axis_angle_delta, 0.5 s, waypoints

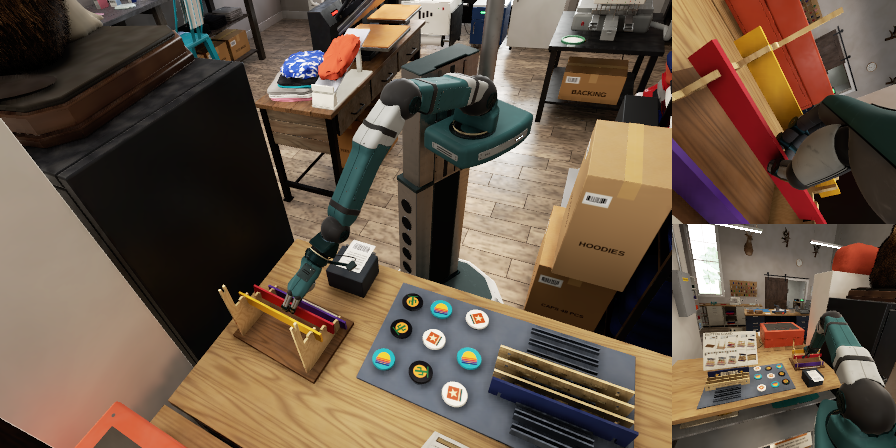R 178 -737 974, -19 -41 -89, 47 -84 28, 1, tips 15 40 123, 23 56 124, 6 56 124. Base. Camera 831 -872 1845, -67 31 -68, 52 84 -13

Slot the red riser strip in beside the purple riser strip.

position: 0.0 -0.1 -1.2; rotation: 0.40 0.73 -0.56 0.2; gripper: 0.0; thumb: 0.2 1.4 -0.6; index: -0.1 -0.8 -0.3; middle: 0.0 -0.8 -0.4
base: 0.0 0.0 0.0
